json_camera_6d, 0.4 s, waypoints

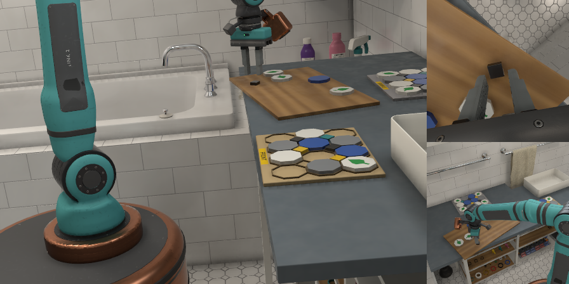R 115 -207 1725, 10 94 31, -84 -9 53, 29. Camera 415, -9 -94 -32
{"arm": {"position": [0.115, -0.207, 1.725], "rotation": [-0.531, 0.316, -0.786, -0.842, -0.092, 0.532], "gripper": 0.029}}

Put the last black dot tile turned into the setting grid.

{"arm": {"position": [0.120, -0.180, 1.732], "rotation": [-0.524, 0.318, -0.790, -0.846, -0.091, 0.525], "gripper": 0.029}}
